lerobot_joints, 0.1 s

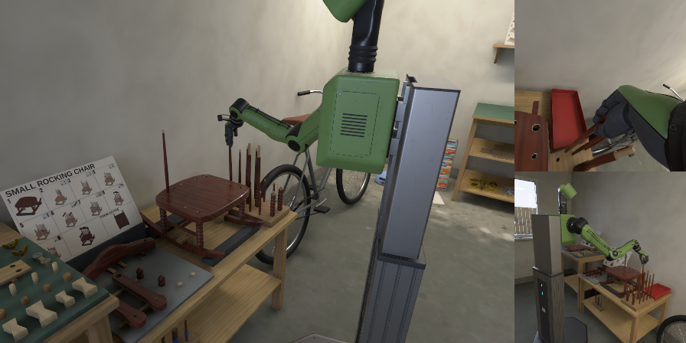R joints 33 34 75 -81 44, 596 -505 322, 4 -6 -100, 55 -83 7, 1, tips 14 40 125, 24 57 126, 7 55 125, -10 41 61. Torso joints 764. Base. Camera 17 917 838, 27 -88 -39, -95 -31 3
{"j1.pos": 33.0, "j2.pos": 33.6, "j3.pos": 75.1, "j4.pos": -81.1, "j5.pos": 44.4, "grip.pos": 1, "thumb_x.pos": 14.2, "thumb_y.pos": 40.3, "thumb_z.pos": 125.0, "index_x.pos": 24.0, "index_y.pos": 57.0, "index_z.pos": 125.9, "middle_x.pos": 6.7, "middle_y.pos": 55.3, "middle_z.pos": 125.2, "ring_x.pos": -9.9, "ring_y.pos": 41.4, "ring_z.pos": 60.9, "t1.pos": 763.8, "forward.pos": 0.0, "left.pos": 0.0, "turn_left.pos": 0.0}

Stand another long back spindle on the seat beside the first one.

{"j1.pos": 38.7, "j2.pos": 33.2, "j3.pos": 76.9, "j4.pos": -86.6, "j5.pos": 39.1, "grip.pos": 0, "thumb_x.pos": 15.5, "thumb_y.pos": 45.5, "thumb_z.pos": 123.6, "index_x.pos": 23.0, "index_y.pos": 52.9, "index_z.pos": 124.6, "middle_x.pos": 6.6, "middle_y.pos": 54.5, "middle_z.pos": 124.8, "ring_x.pos": -9.9, "ring_y.pos": 41.3, "ring_z.pos": 60.2, "t1.pos": 763.8, "forward.pos": 0.0, "left.pos": 0.0, "turn_left.pos": 0.0}
